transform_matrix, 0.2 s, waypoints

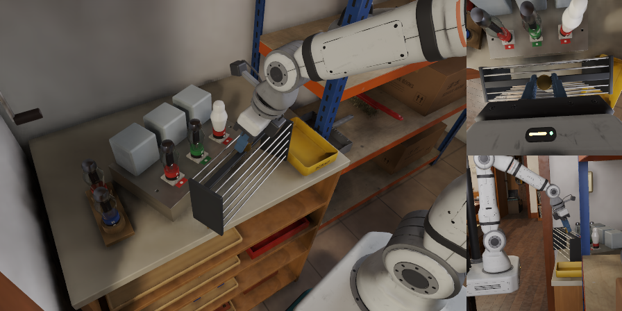R 448 59 165, 33 8 -94, 22 -98 -1, 29. Camera 89 427 649, 51 -47 -72, -66 -75 3
matrix: 0.920 0.215 0.329 0.448 0.200 -0.977 0.080 0.059 0.338 -0.008 -0.941 0.165; gripper: 0.029

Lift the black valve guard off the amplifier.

matrix: 0.954 0.214 0.211 0.468 0.208 -0.977 0.050 0.063 0.217 -0.004 -0.976 0.161; gripper: 0.000
